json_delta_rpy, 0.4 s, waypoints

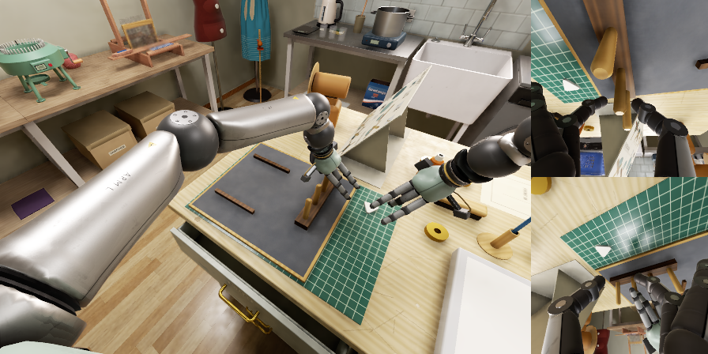R 581 -298 177, 29 28 -91, -68 73 1, 42, tips 0 -30 145, 23 102 129, 0 29 147, -23 99 132. L 697 -118 121, 30 -28 -91, 68 73 0, 35, tips 0 27 145, 23 -102 129, 0 -25 147, -23 -100 132. Base. Head 8 46. Camera 136 9 671, 68 10 -72, 14 -99 0

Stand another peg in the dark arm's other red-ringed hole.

{"right": {"position": {"x": 0.0, "y": 0.5, "z": 0.0}, "grip": 0.14, "thumb": {"thumb_x": 0.0, "thumb_y": 12.3, "thumb_z": -3.0}, "index": {"index_x": 0.0, "index_y": -4.0, "index_z": 4.0}, "middle": {"middle_x": 0.0, "middle_y": -19.6, "middle_z": -6.0}, "ring": {"ring_x": 0.0, "ring_y": 1.0, "ring_z": -1.0}}, "left": {"position": {"x": -0.1, "y": -0.3, "z": 0.1}, "rotation": {"roll": -0.1, "pitch": 0.0, "yaw": -0.5}, "grip": 0.18, "thumb": {"thumb_x": 0.0, "thumb_y": -5.0, "thumb_z": 0.0}, "index": {"index_x": 0.0, "index_y": -0.4, "index_z": -0.8}, "middle": {"middle_x": 0.0, "middle_y": 6.7, "middle_z": 0.0}, "ring": {"ring_x": 0.0, "ring_y": -3.2, "ring_z": -2.4}}, "base": {"forward": 0.2, "left": 0.2, "turn_left": 0.0}}
